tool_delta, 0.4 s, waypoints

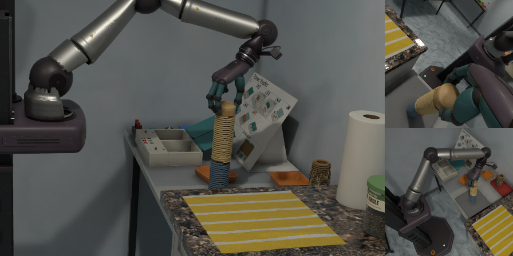R 132 467 1714, 0 100 0, -87 0 -49, 47, tips 11 16 124, 26 76 125, 8 79 126, -10 43 56, -22 42 51. Base. Camera 788, 2 30 95, 100 -8 0

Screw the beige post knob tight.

R497499499500499503486t515530492i497488497m498482494r500500499l501499501 B500501500
